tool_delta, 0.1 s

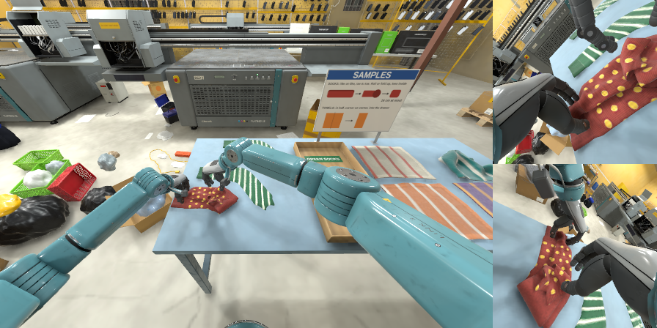R -119 488 415, 0 100 0, -88 0 47, 36, tips 15 21 125, 21 72 125, 4 72 125. L -257 548 418, 0 100 1, 0 1 -100, 46, tips 15 -16 124, 21 -77 125, 4 -77 126. Base. Head 0 42. Camera 1384, 0 67 74, 100 0 0

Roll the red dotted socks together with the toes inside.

R495479484500500506501t500500500i500500500m500501500 L500500501500500500501t500500500i500500500m500499499 E501499
